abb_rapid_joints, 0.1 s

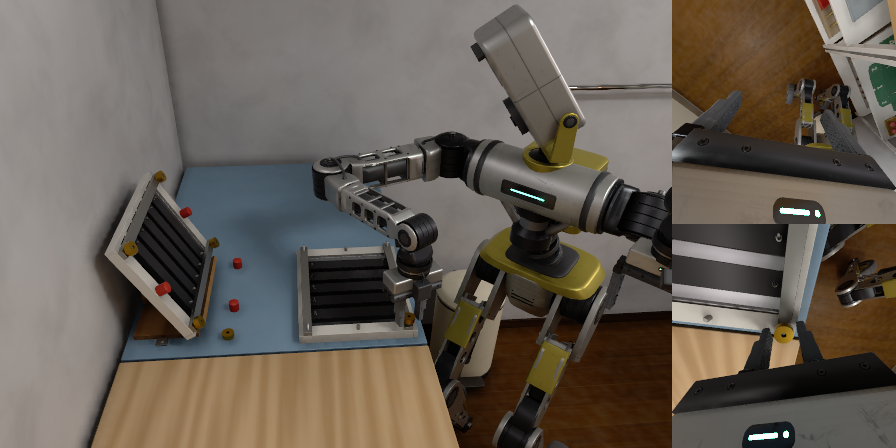R joints 86 34 -86 113 -92 93 -167, 381 -93 49, -1 0 -100, -92 40 0, 35. L joints 125 75 -91 124 117 -112 50, 300 300 222, 0 0 -100, -7 -100 0, 110. Torso joints 326. Base. Camera 1129 361 818, -64 -56 -53, -66 75 0
T_ROB_R: MoveAbsJ [86.3,33.9,-86.2,113.0,-91.9,92.9,-167.3], vmax, fine, tool0;
T_ROB_R: g_MoveTo 34.5;
T_ROB_L: MoveAbsJ [125.1,74.7,-90.7,123.6,117.3,-111.6,50.3], vmax, fine, tool0;
T_ROB_L: g_MoveTo 110.0;
Set_torso [325.8];
Set_base [0.0,0.0,0.0];

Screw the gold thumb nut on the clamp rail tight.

T_ROB_R: MoveAbsJ [86.2,33.9,-86.1,113.1,-91.9,93.0,-161.2], vmax, fine, tool0;
